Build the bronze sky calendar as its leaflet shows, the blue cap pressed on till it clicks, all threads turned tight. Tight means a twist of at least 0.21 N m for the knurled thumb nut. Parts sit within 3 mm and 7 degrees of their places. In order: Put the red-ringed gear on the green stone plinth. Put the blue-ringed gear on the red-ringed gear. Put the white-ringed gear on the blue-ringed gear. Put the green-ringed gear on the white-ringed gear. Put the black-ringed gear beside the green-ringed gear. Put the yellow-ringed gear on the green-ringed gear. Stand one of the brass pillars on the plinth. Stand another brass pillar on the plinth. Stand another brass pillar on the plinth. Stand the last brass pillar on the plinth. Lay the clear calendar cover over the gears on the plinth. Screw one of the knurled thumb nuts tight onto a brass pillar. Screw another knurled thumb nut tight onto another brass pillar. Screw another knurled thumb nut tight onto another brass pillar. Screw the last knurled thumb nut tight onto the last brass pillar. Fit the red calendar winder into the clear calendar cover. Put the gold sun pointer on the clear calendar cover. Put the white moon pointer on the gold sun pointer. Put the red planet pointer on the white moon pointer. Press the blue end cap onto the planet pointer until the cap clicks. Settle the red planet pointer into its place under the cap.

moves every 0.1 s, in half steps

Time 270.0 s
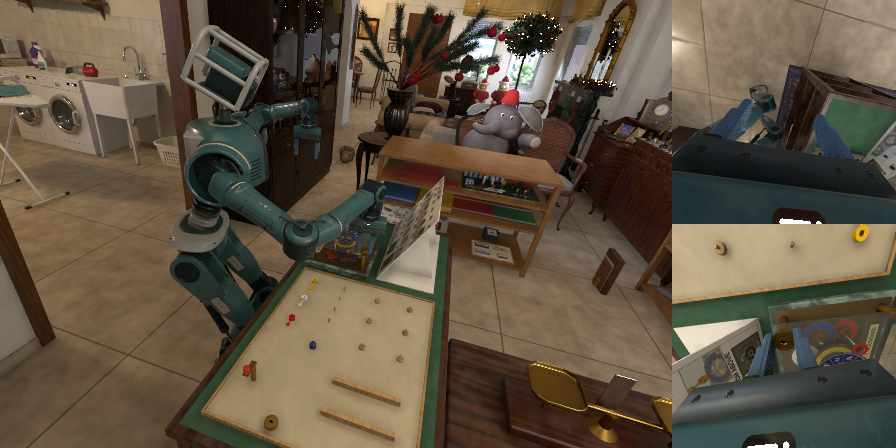C528 R535656491499600500404499529026e486615436 L477621629500600500595500468086e417590670

hold
hold
R498504499499500502500
hold
R500500500500500500500
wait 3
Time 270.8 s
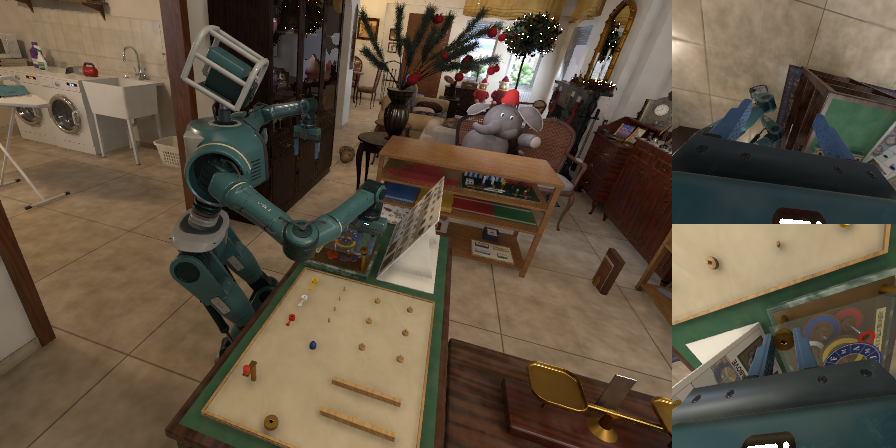C528 R535656491499600500407499538026e486615436 L477621629500600500595500468086e417590670

R500500500500500500510
hold
hold
hold
R500500500500498500500
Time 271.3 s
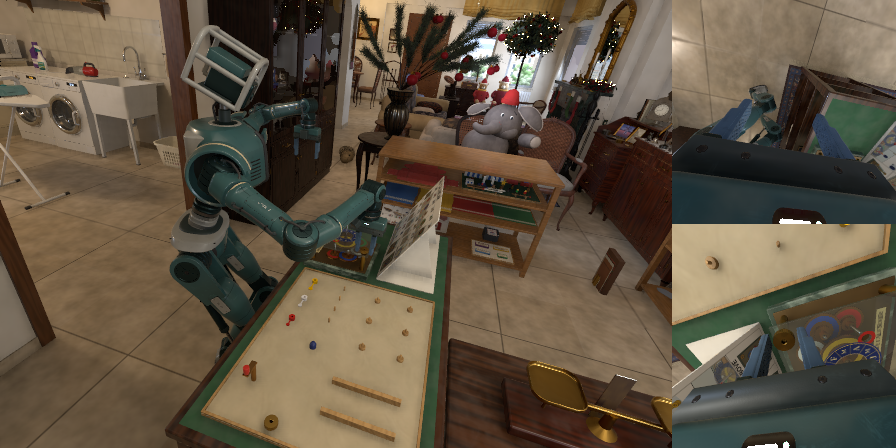C528 R535656491499600500408499538036e486615436 L477621629500600500595500468086e417590670

R500502500499466502500
R498502499499422502500
R498502499500396500500
R500500500500390500500
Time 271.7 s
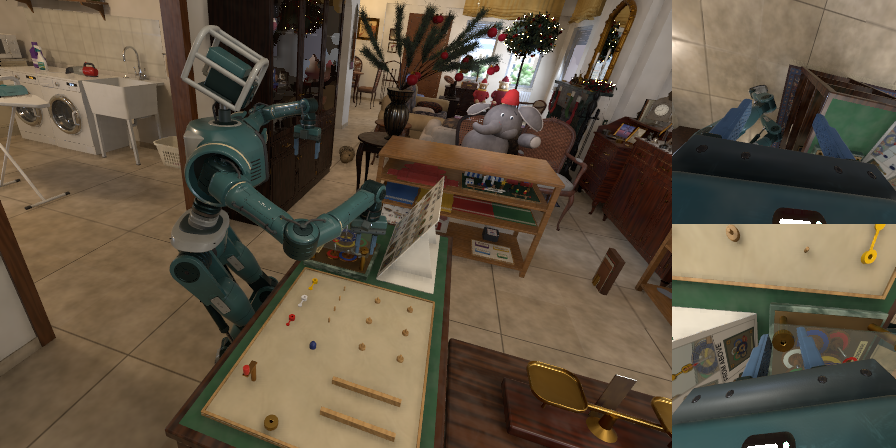C528 R535657491498600499400498500036e486614436 L477621629500600500595500468086e417590670

R500500500500388500500
R500500500501388498500
R500500500501390498500
R500500500500388500500
